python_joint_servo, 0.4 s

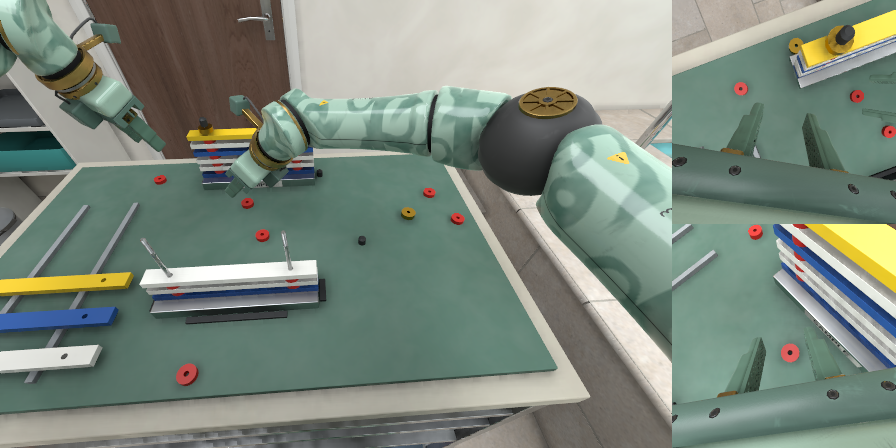R joints 105 -2 -107 60 -88 40 -11, 632 150 72, 34 58 -74, 87 -49 1, 44. L joints 97 43 -67 73 -133 104 -38, 659 300 157, 34 -16 -93, -54 -84 -6, 44. Torso joints 269. Base. Head -4 46. Camera 175 -5 424, 69 -5 -73, -7 -100 0
right.servo_j([1.832, -0.038, -1.873, 1.050, -1.539, 0.705, -0.186])
right.gripper.move(0.044)
left.servo_j([1.691, 0.757, -1.175, 1.278, -2.315, 1.820, -0.666])
left.gripper.move(0.044)
torso.move(0.269)
base.move(0.000, 0.000, 0.000)
head.move(-0.067, 0.811)

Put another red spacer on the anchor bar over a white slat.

left.servo_j([1.555, 0.682, -1.081, 0.999, -2.332, 1.546, -0.536])
